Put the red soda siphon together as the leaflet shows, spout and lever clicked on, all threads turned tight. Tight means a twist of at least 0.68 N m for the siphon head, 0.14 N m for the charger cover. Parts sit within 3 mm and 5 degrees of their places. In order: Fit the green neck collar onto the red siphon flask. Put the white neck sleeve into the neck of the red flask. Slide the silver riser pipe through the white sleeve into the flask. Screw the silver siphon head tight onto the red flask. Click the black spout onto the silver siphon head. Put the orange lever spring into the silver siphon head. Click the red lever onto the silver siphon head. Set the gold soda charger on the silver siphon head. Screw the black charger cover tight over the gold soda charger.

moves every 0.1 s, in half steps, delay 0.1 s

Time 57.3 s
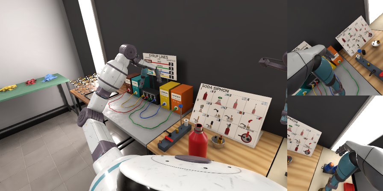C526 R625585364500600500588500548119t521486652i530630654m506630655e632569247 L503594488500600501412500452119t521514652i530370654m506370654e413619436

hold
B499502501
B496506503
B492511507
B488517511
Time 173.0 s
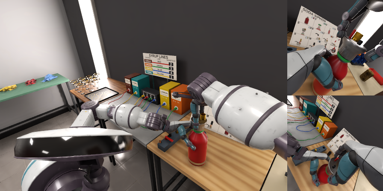C526 R556615407500600501524499597078t522509653i530607655m506607654e593588276 L557648405557550434424500435084t521494653i530391655m505388655e401626471

R501500498502410501500
R501498498502410501500
R502500500500408502500e507552546
R504500499500404500500
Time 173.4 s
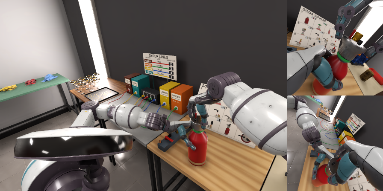C526 R556615406500600503461498592078t522509653i530607655m506607654e595599280 L557648405557550434424500435084t521494653i530391655m505388655e401626471

R504500499500398498500
R501502498500392498500e488534600
R502502500498386499500
R504500499497384497500e467506624
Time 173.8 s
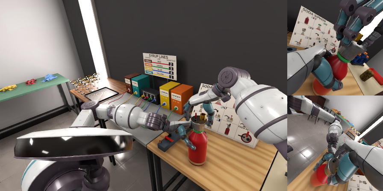C526 R556615405499600504410498544078t522509653i530607655m506607654e594607299 L557648405557550434424500435084t521494653i530392655m505388655e401626471

R504500501497382497500e459486617
R502498501499392496500e459450591
R500502502497432497500
R500496500
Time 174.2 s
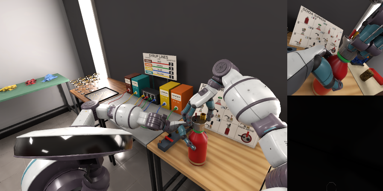C526 R557615405498600504405499469078t522509653i530607655m506607654e587602316 L557649405557550434424500435084t521494653i530391655m506388655e401626471

hold
hold
hold
Rt500504500i500497500m500496500
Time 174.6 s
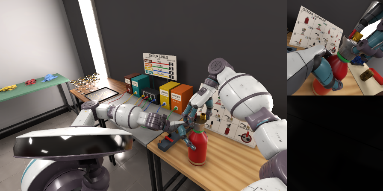C526 R557615405499600502406500465078t522509653i530607655m506607654e587601317 L557648405557550434424500435084t521494653i530391655m506388655e401626471

Rt500505500i500496500m500495500
Rt500505500i500496500m500495500
Rt500499500i500495500m500495500
Rt500499500i500495500m500495500
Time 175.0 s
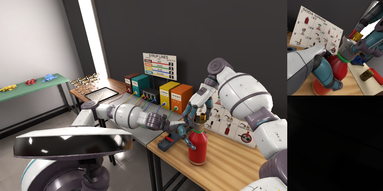C526 R557615405499600502406500465071t521511653i530603655m506602654e587601317 L557648405557550434424500435084t521494653i530392655m506388655e401626471

Ri500495500m500499500
Ri500499500m500501500
Rt500513499i500494499m500497499
Rt501525498i500487498m500492498
Rt502532496i500481497m500489498
R500500500500524500500e510492475
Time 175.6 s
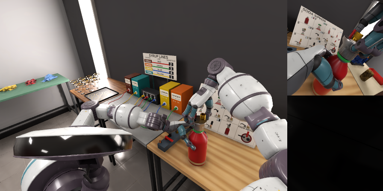C526 R557615405499600502406500465066t521513653i530599654m505599654e587601317 L557648405557550434424500435084t521494653i530392655m506388655e401626471

R498500500500562502500t502531495i499480497m501488498
R498500499499592502500i499480497e533498411
R498500499499602504500e532492397
R498500500501604504500
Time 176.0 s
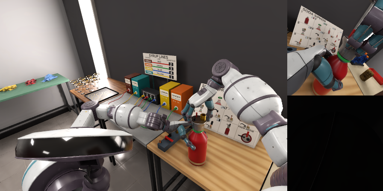C526 R557615406500600501400500509065t521513653i530598654m506599654e591599302 L557648405556550434424500435084t521494653i530392655m505388655e401626471

R496500501503604503500e521480387
R499500502503604503500
R499500502503602503500e504458400
R499500502503598505500
